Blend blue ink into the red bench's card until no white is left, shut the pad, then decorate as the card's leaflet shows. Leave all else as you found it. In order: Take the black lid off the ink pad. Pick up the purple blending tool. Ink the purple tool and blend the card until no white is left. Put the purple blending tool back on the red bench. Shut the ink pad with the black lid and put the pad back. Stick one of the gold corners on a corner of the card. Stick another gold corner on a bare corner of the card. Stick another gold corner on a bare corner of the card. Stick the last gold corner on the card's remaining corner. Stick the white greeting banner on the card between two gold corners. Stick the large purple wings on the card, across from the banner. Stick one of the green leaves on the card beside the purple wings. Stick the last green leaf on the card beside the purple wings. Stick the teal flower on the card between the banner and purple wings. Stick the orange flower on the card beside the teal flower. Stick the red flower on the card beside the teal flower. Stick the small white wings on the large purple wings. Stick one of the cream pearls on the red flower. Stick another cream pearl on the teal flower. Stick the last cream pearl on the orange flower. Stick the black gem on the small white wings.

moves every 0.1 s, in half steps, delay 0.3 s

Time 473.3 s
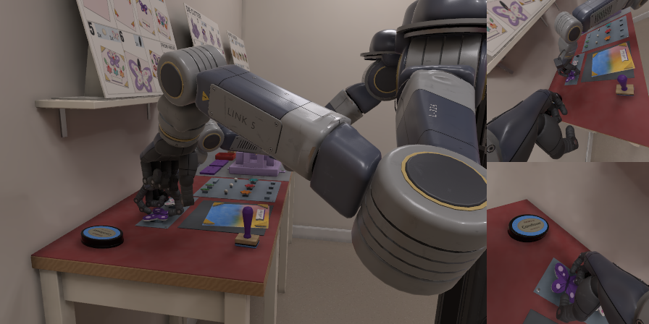C511 R448571456500600500402500521026t516518607i516576608m507543574r490540566l479539560e535537498 L470540393500600500547500411012t518472607i517433608m506457574r490460566l478461559e531517318

Rt500501500i500495500
Rt500497499i500495500
Rt500499499i500498499
R504498501t500502499i500498498m500500497r500500497l500500498
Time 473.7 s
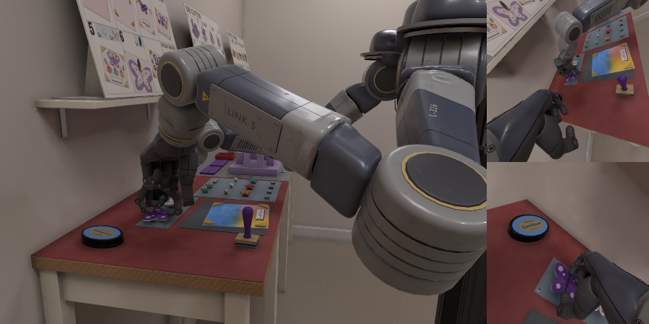C511 R448571456500600500402500521020t516522607i517571608m507543574r490540566l479539560e535537498 L470540393500600500547500411012t518472607i517433608m506457574r490460566l478461559e531517318

R504488501i500497498l501500497
R508474502i500498500m500500497r500500497
R527464506500498500500t500501500m500500497r500500497l501500498
R553464512500496500500r500501498l500501498
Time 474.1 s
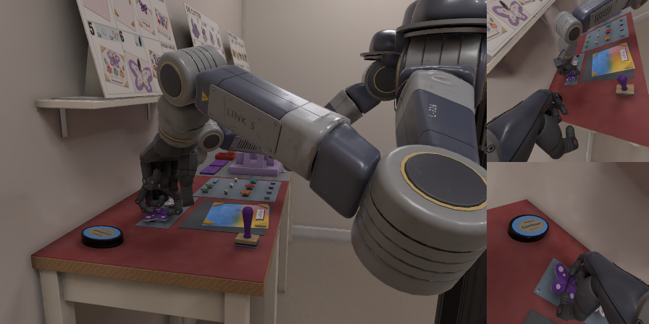C511 R448570456500600500402500521021t516521606i517570607m507543572r490540564l479539558e535537498 L470540393500600500547500411012t518472607i517433608m506457574r490460566l478461559e531517318

R581478516500494500500t500500499m500501498r500501498
R602494521501492498500t500501499l500501499e563544532
R612500524501492498500t500502499i501497499m500500498r500501498l500501499e577548530
R612504524501492498500i501496498m500500498l500501498e584548519
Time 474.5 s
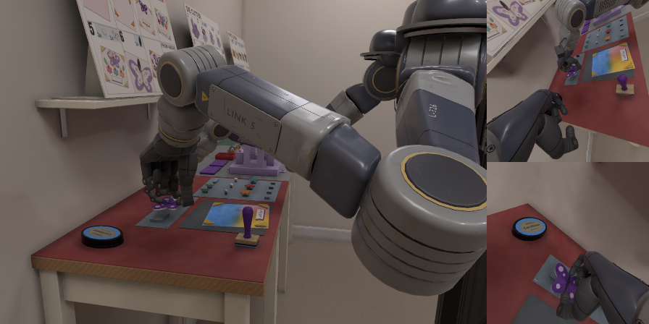C511 R455564457500600500402500519020t516521607i517570608m507543569r490540561l479539555e537538500 L470540393500600500547500411012t518472607i517433608m506457574r490460566l478461559e531517318

R598508522501492498500t500503499m500500498r500501498e583542509
R581512516501494498500i501495498m500501498r500501498l500501498e573536499
R549518511m500501498r500501498l500501498
R522522505501498498500m500501498r499501498
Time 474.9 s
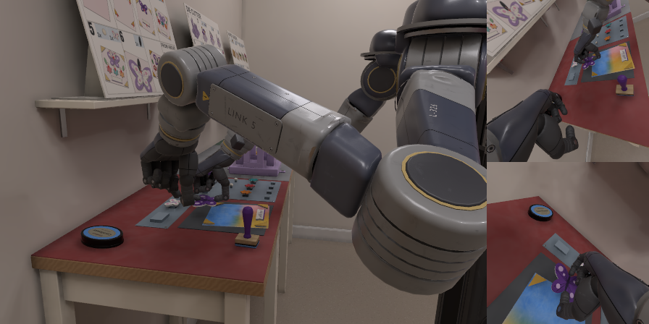C511 R479564462500600500401500514020t517522607i517570608m507544566r490541559l479541554e553549506 L470540393500600500547500411012t518472607i517433608m506457574r490460566l478461559e531517318

R508514502
hold
R502500501
hold
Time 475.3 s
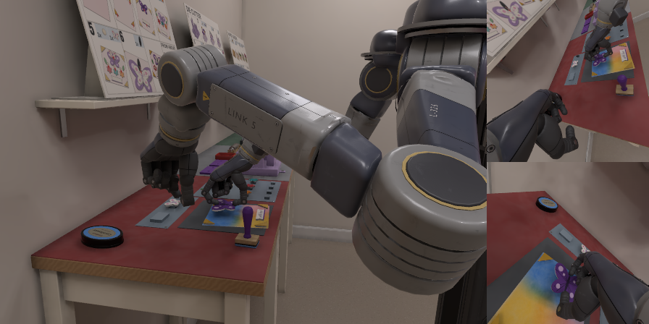C511 R487568464500600500401500511021t517522607i517570608m507545564r490543557l478542552e566555505 L470540393500600500547500411012t518472607i517433608m506457574r490460566l478461559e531517318

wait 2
R502508501499498502500
R502518501
R504524501499498502500
R504522501
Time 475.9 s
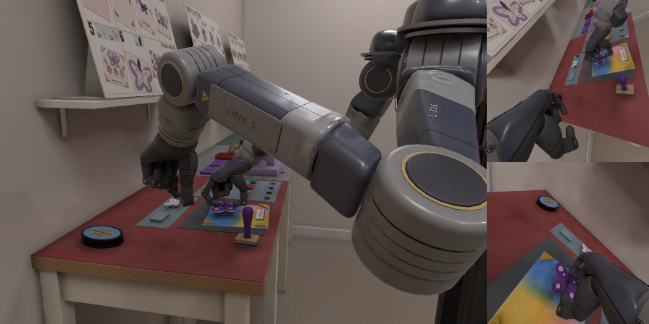C511 R487568464500600500401500511021t517522607i517570608m507545564r490543557l478542551e566555505 L470540393500600500547500411012t518472607i517433608m506457574r490460566l478461559e531517318

R502512501
R502504501
hold
hold
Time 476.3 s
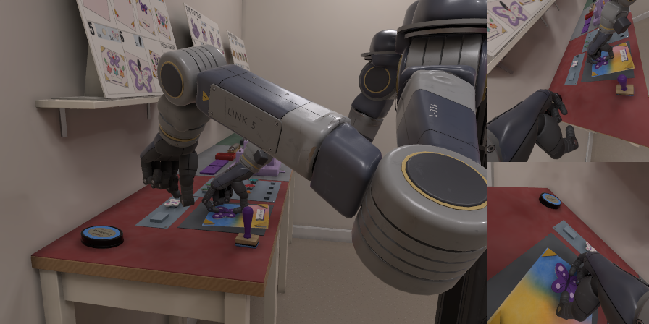C511 R488572464499600500400499510021t517522607i517570608m507545564r490543557l478542551e571557503 L470540393500600500547500411012t518472607i517433608m506457574r490460566l478461559e531517318

R502502501t500501499i500497499
Rt500500501i500499500
R502500501t500498500i500501500
R502498501t500497500i500503500
R502494501t499496500i499505500
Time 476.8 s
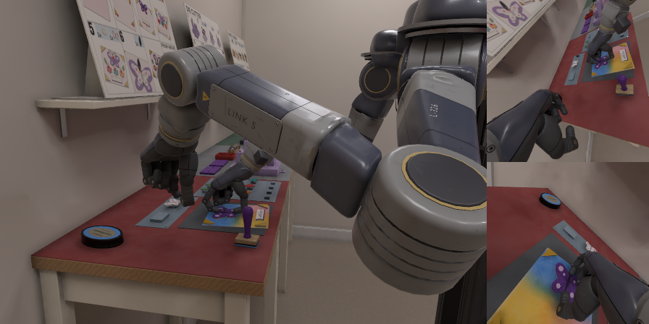C511 R488572463499600500400499509021t517522606i517570608m507545564r490543557l478542551e571557503 L470540393500600500547500411012t518472607i517433608m506457574r490460566l478461559e530517318

R502490501i499504500m500499503r500500502l500499501
R508486500501500496500t500499500m500499505r500498504
R515484500500500492500i500501500m500500506r500499503l501497504
R526488497498500485500m500500506r501497504
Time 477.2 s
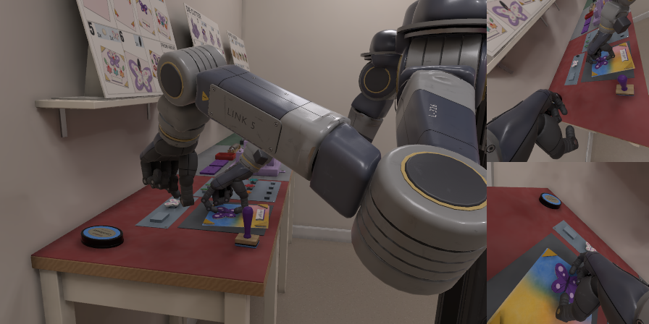C511 R487572463500600500400500510027t516518607i517574608m507545564r490543557l478542551e570557503 L470540393500600500547500411012t518472607i517433608m506457574r490460566l478461559e531517318

R532496497498500480500m500499505r501498504l501499505
R523504499498500485500
R513508500499500491500m500500502r500500502l500501503
R506508502l500500502
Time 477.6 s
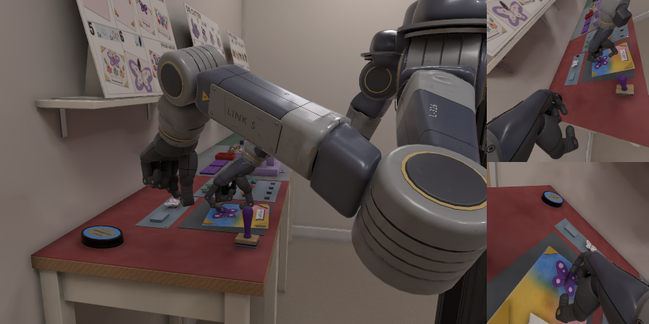C511 R492569463508600499401508510027t517518607i516576608m507544571r490540562l479539555e567555504 L470540393500600500547500412012t518472607i517433608m506457574r490460566l478461559e531517318

R502506501r499501501
R502504501r500501501
Rr500501501
Ri499501501r500500501
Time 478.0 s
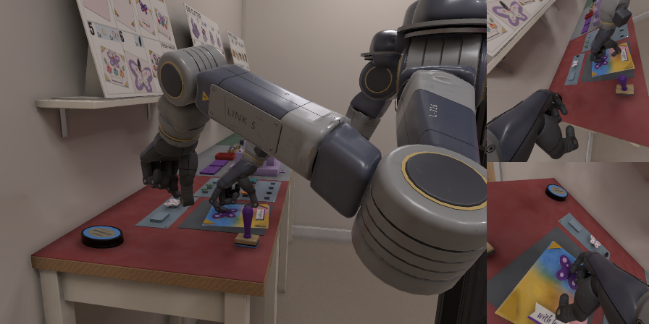C511 R494571463513599499401514510027t517518607i517575607m507544574r491539564l479539559e566555504 L470540393500600500547500411012t518472607i517433608m506457574r490460566l478461559e531517318

Ri499502501
R504500501t500505500i500497501
R504488501t501513500i501489501
R501476504500496500500
R489464524501478502500i501495500e482482530
R477460547501458504500t500501500
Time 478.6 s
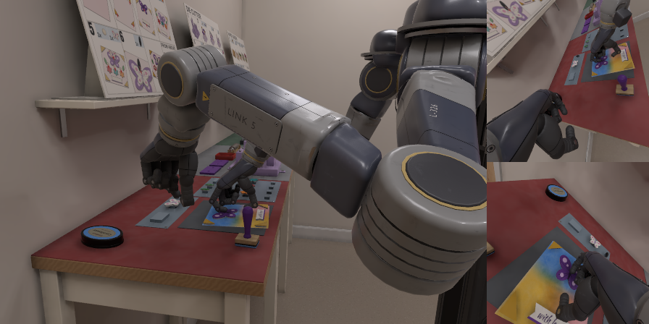C511 R494571463514599499401514509023t517520607i516573608m507544574r490540566l479539560e567555504 L470540393500600500547500411012t518472607i517433608m506457574r490460566l478461559e531517318

R466472569498438506500t499494499i500496499m500500499r500500499l500500499
R458490583498424508500t500496500i500498500m499500500r500500501l501500500
R455498593496420507500t500499500i500499500r500500501
R455500593496420507500t500504499i500498499m500500499r500501499l500500499
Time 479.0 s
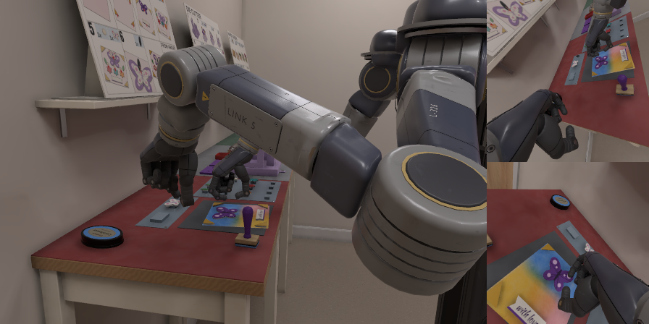C511 R490563470511599502402512487010t517530607i518565608m507544574r490540566l479539560e564552509 L470540393500600500547500412012t518472607i517433608m506457574r490460566l478461559e531517318

R453500592494418506500t500503500i500499500m500500501r500501500l499500500
R455500591494420506500t500502499i500498499m501500500r500500499
R458500581494426506500t501502500i500501500m500500501r500500501l500500501
R465502567494438505500t500501500
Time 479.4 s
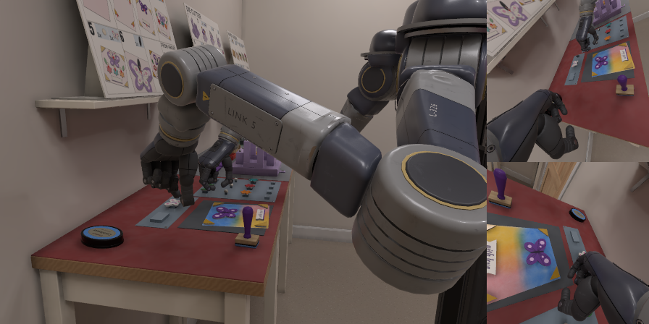C511 R480563489505600505426507433010t517529606i518562607m506544573r490540565l479539559e563545521 L470540393500600500547500412012t518472607i517433608m506457574r490460566l478461559e531517318

R478510544495460503500
R491516522497478503500
R500512508
hold
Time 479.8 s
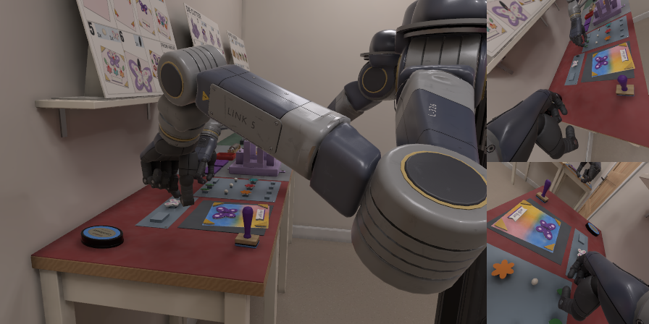C511 R471564506500600501467501406008t518531606i518563607m506544574r490540566l478539560e551531528 L470540393500600500547500412012t518472607i517433608m506457574r490460566l478461559e531517318

hold
hold
hold
hold
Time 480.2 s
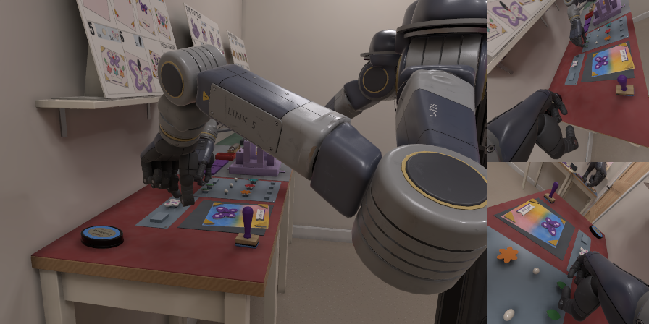C511 R470566507499600500473500404008t517530606i518563607m506544574r490541566l478539560e548529528 L470540393500600500547500412012t518472607i517433608m506457574r490460566l478461559e531517318

hold
R501498498
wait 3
R502508501501496498500
R504518501501492498500
R504522501
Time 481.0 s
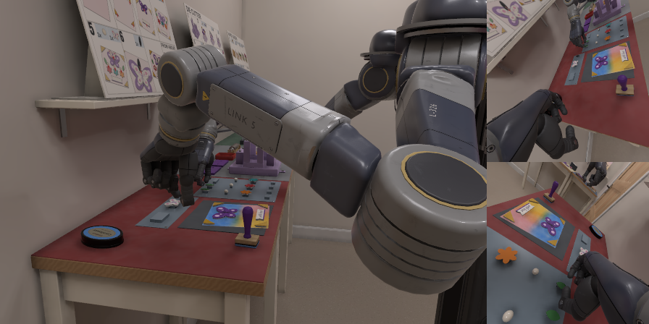C511 R470566507499600500473500404008t517530606i518563607m506544574r490541566l478539560e548529528 L470540393500600500547500411012t518472607i517433608m506457574r490460566l478461559e531517318

R502520501500496500500
R502512501
hold
hold
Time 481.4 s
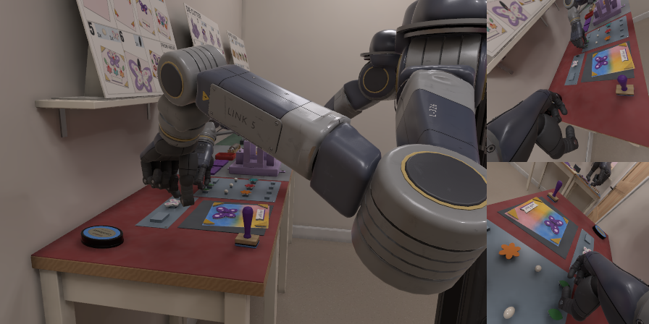C511 R470569507500600500476500403008t517530606i518563607m506544574r490541566l478539560e547529527 L470540393500600500547500411012t518472607i517433608m506457574r490460566l478461559e531517318

hold
Rt500505500i500496500
hold
Ri500496500
Rt500498500i500495500
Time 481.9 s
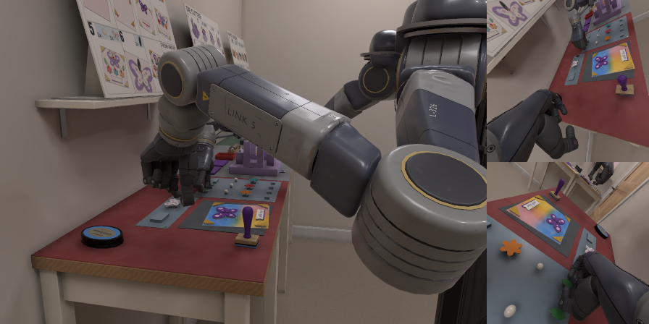C511 R470571507500600500478500403008t517531606i518563607m506544574r490541566l478539560e547529527 L470540393500600500547500411012t518472607i517433608m506457574r490460566l478461559e531517318

hold
Ri500498500
Rt500502499i500499499m500500499r500500499l501500499
Rt501504498i501498498m500500497r500500497l501500497
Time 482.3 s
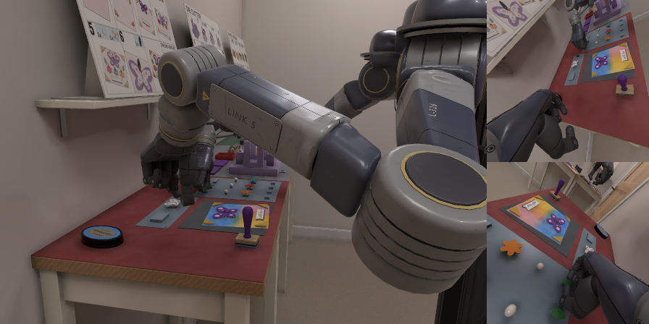C511 R470571507500600500478500403003t517533607i518558608m506544574r490541566l478539560e547529527 L470540393500600500547500411012t518472607i517433608m506457574r490460566l478461559e531517318

hold
Rt501503499i501496499m500500497r500500497l501500497
R502490499t500503499m500500497r500500497l500500497
R502476499m500500497r500500497
R508466481500496500500t500504498i500495497m500500497r500500497l500501498e498490506
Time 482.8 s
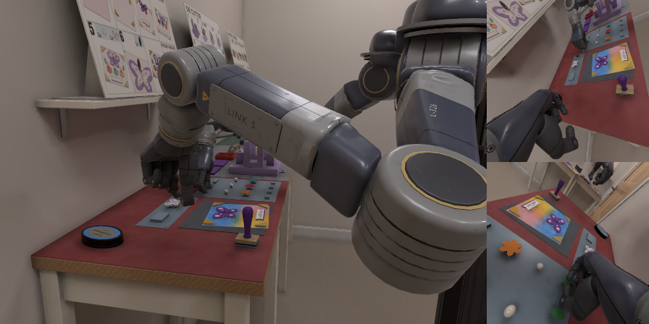C511 R470571507500600500477500403002t518534606i519557607m506544572r490540564l479539557e547529527 L470540393500600500547500411012t518472607i517433608m506457574r490460566l478461559e531517318

R520466448498490499500e502500501
R530476417500484500500t501505498m500500497r500501497l501501498
R537490394500480500500
R542498383500476500500t500505498m500500497l500501498
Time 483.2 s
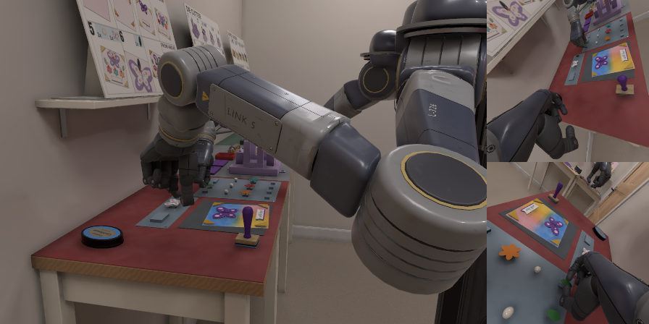C511 R470567506500600500479500402001t518534606i519557608m506544568r490540560l479539554e547528528 L470540393500600500547500411012t518472607i517433608m506457574r490460566l478461559e531517318

R543500379498476499500m500501498r499501498
R543500379498476499500e486516471
R543500381498476499500e482510469
R540502389500478500500e479508466
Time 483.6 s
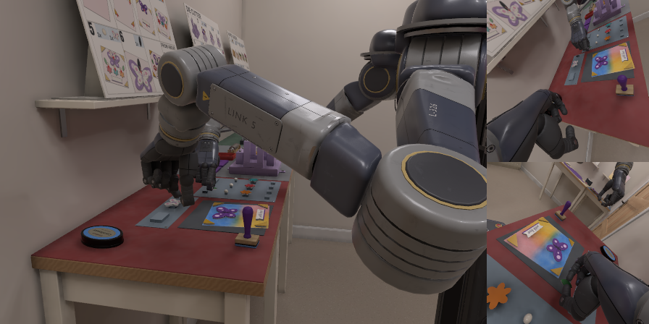C511 R478564484500600501493501400001t518534607i518557608m506544565r491541558l479540552e548533524 L470540393500600500547500411012t518472607i517433608m506457574r490460566l478461559e531517318

R537506398500480500500t500504498i501495498r500501500l500501500e479506464
R527512425498486499500t500503499i500497499m500500501r500501501l500500501
R514520460498492499500m500500502r500500502l500500502
R507520485m500499503r500499503l501499502
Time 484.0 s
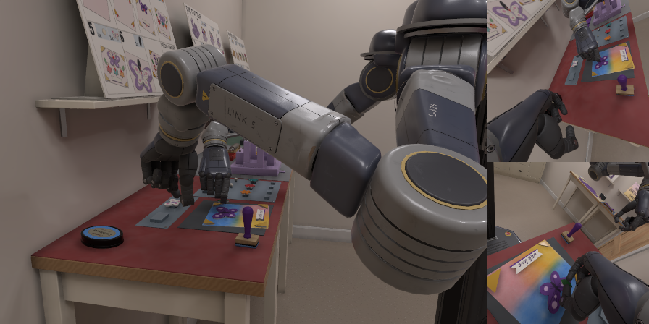C511 R486564458500600501511501401002t517534607i518557608m506545563r490542556l479541551e544536517 L470540393500600500547500411012t518472607i517433608m506457574r490460566l478461559e531517318

R505510497m500499503l501499502
hold
hold
hold
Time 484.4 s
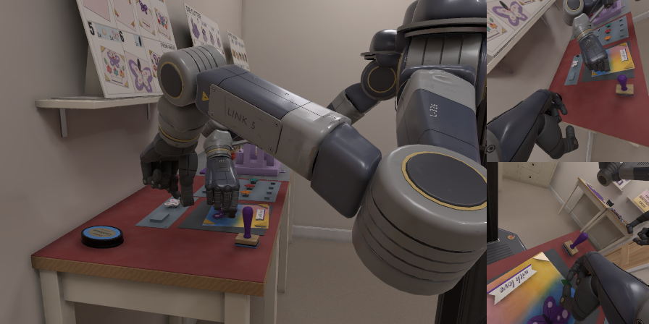C511 R490568447501600500518500402002t517534607i518557608m506544565r490542558l478541553e543537512 L470540393500600500547500411012t518472607i517433608m506457574r490460566l478461559e531517318

hold
R502508501499496502500
R502516501499494502500
R502520501
R502518501
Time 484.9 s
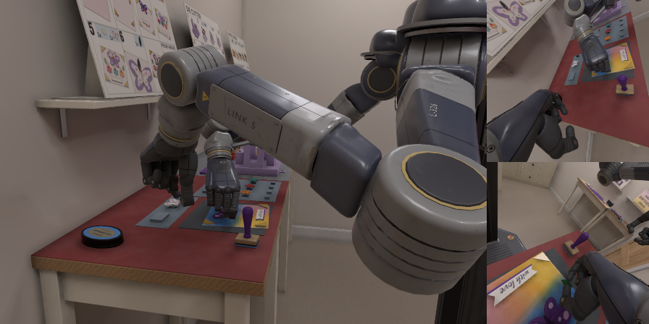C511 R490568447501600500518500402001t517534607i518557608m506544567r490541560l479540554e543538512 L470540393500600500547500411012t518472607i517433608m506457574r490460566l478461559e531517318

R502512501
hold
hold
R502500501t500501499i500498499
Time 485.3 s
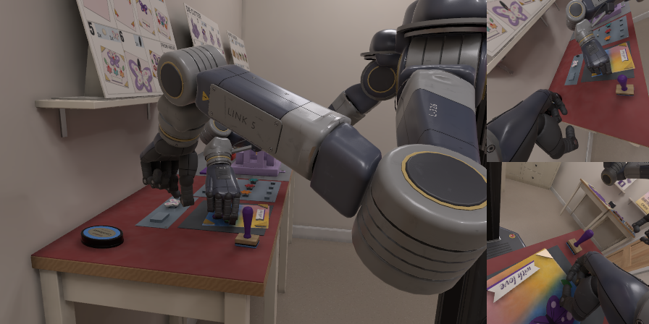C511 R490572447500600500521500402001t517534607i518557608m506544567r490541560l479540554e544539511 L470540393500600500547500411012t518472607i517433608m506457574r490460566l478461559e531517318

Rt500501500i500499500
R501496502t500498500i500502500
R501490502t500496501i500503500
R501486504504500501500t500495501i499505500
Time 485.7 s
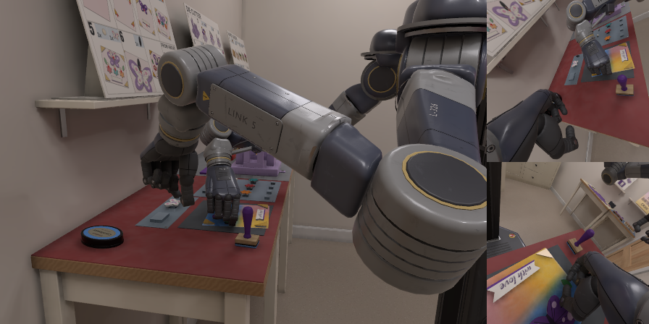C511 R490572447500600500521500402001t517534607i518557608m506544567r490541560l479540554e544539511 L470540393500600500547500411012t518472607i517433608m506457574r490460566l478461559e531517318

R501486509508500502500t500499500i499505500m500500502r500500502l500500502
R499492516515500505500m500500505l500498503
R497498522520500504500t500501499m500500505r500500502
R499504516516500503500m500499503r500500502l501499502
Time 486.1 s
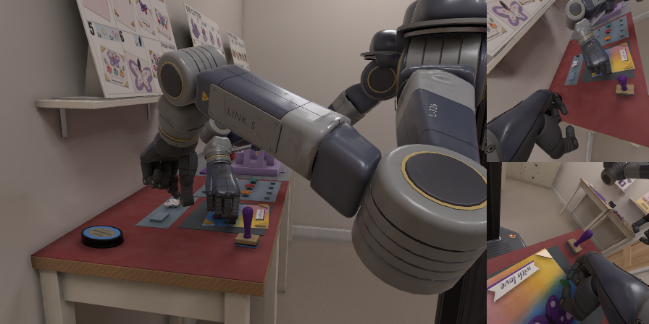C511 R490571448500600501521501402007t517530607i518560608m506544567r490541560l479540554e543538512 L470540393500600500547500411012t518472607i517433608m506457574r490460566l478461559e531517318

R501506509m500500502r500500502l501500502
R503508503m500500502r500500502
R502506501r500500502
R502504501l500501501
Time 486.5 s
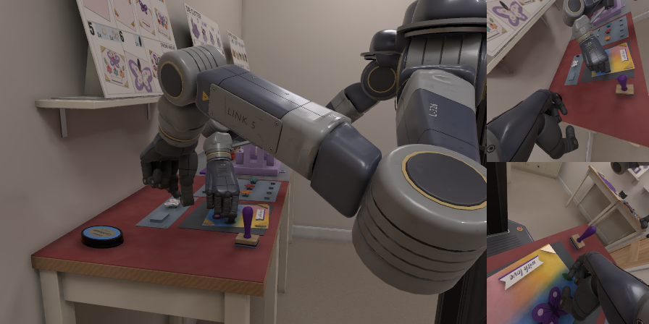C511 R489570451497599513521513403007t517531606i518563608m506543572r490541562l479538557e541536513 L470540393500600500547500411012t518472607i517433608m506457574r490460566l478461559e531517318

Rr500499501
Rr500499501
hold
R501502502i500501501
R501490502
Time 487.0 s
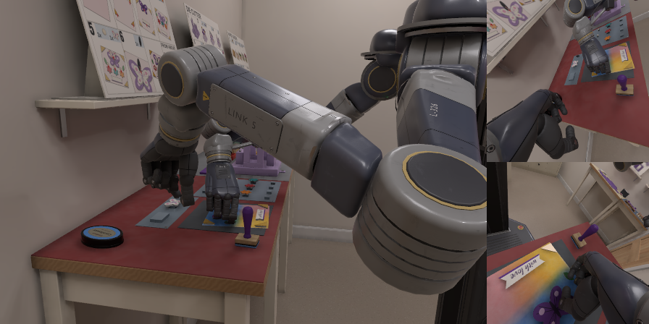C511 R489571452497599513521513403007t517531606i518562607m506543574r490540566l479539559e542536512 L470540393500600500547500411012t518472607i517433608m506457574r490460566l478461559e531517318

R502476507
R496462526499504502500
R489458555498510501500
R481470584494518498500e516486538
R476488606494522498500e525490543
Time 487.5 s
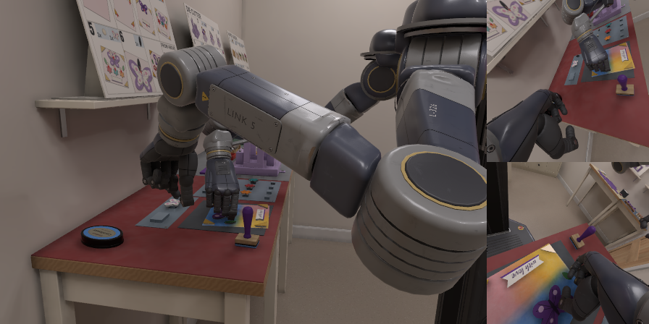C511 R489568453497599513520513403007t517531606i518563608m506543574r490540566l479539559e541535513 L470540393500600500547500411012t518472607i517433608m506457574r490460566l478461559e531517318

R473498617494522500500
R473500617492522500500
R473500615494524500500
R473500615496524501500
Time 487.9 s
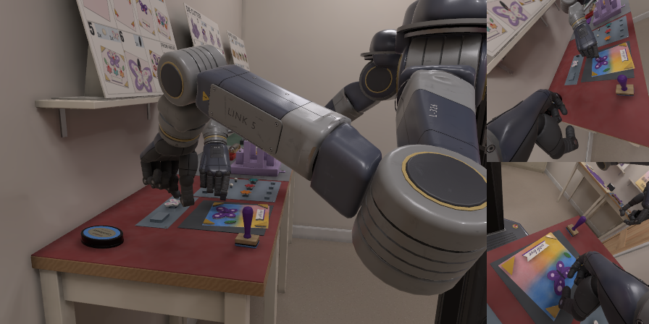C511 R484563472499600510507510401007t517531606i518563608m506543574r490540566l479539559e545533520 L470540393500600500547500412012t518472607i517433608m506457574r490460566l478461559e531517318

R473498615494522500500
R474500611494522500500e503472526
R478502600495520503500e499470525
R483506585498518501500
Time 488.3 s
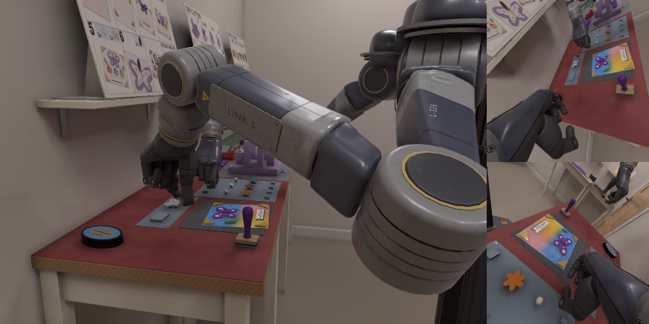C511 R478563497500600504489504401007t517531606i518563608m506543574r490540566l479539559e549532527 L470540393500600500547500412012t518472607i517433608m506457574r490460566l478461559e531517318

R489510555498512501500
R494516527499506502500
hold
R502504501
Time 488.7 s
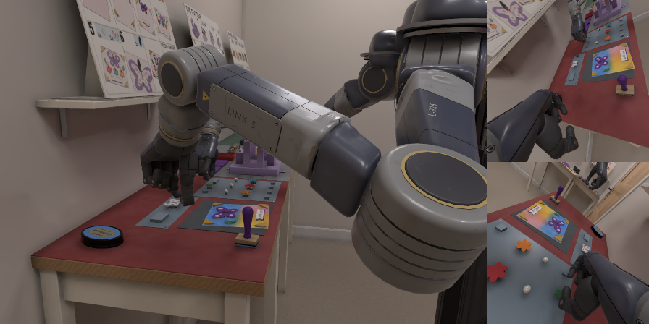C511 R473564517500600500475500403007t517531606i518563608m506543574r490540566l479539559e550526531 L470540393500600500547500412012t518472607i517433608m506457574r490460566l478461559e531517318

hold
hold
R504506499500496500500
R504514499501492498500
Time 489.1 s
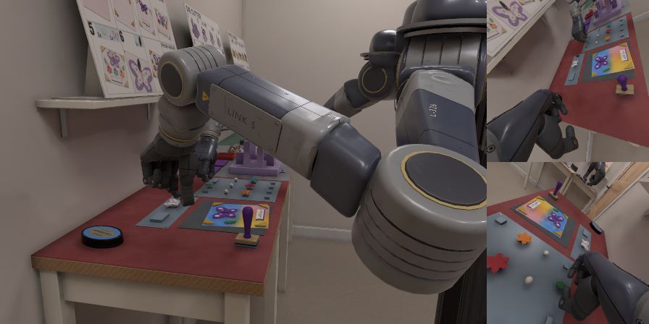C511 R472566520500600500474500404007t517531606i518563608m506543574r490540566l479539559e549526531 L470540393500600500547500411012t518472607i517433608m506457574r490460566l478461559e531517318

R504520499501492498500
R502518499
R502510499
hold
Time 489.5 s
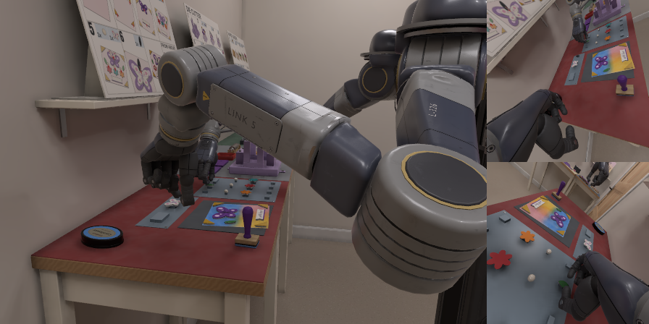C511 R472569520500600500477500403007t517531606i518563608m506543574r490540566l479539559e549526531 L470540393500600500547500411012t518472607i517433608m506457574r490460566l478461559e531517318

hold
Rt500504500i500495500
Rt500505500
Ri500494500
R502500499t500498500i501494500
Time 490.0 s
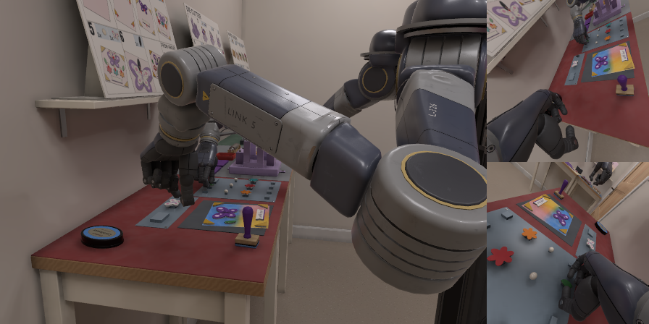C511 R473571519500600500478500402007t517531606i518563608m506543574r490540566l479539559e548526530 L470540393500600500547500411012t518472607i517433608m506457574r490460566l478461559e531517318

Ri501494500
Rt500500499i500498498
Rt501504498i501498497m500500498r500500498l500500498
Rm500500497r500500497
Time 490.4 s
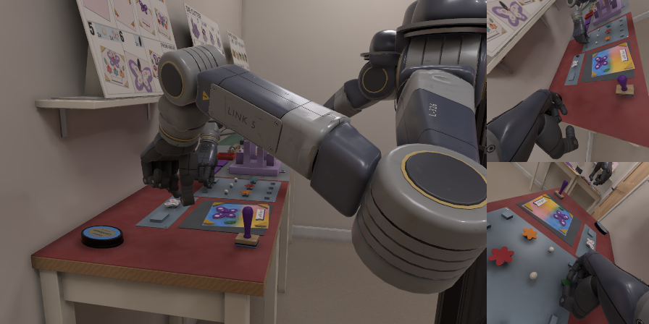C511 R473571520500600500478500402002t517533607i518557609m506543574r490540566l479539559e548526530 L470540393500600500547500411012t518472607i517433608m506457574r490460566l478461559e531517318

R502498501t501503499m500500497r500500497l500500497
R502484499i500496498m500500497r500500497
R506470494m500500497r500500497l501501498
R518464470499506502500t500504498i501494498m500500497r500500497l501501498
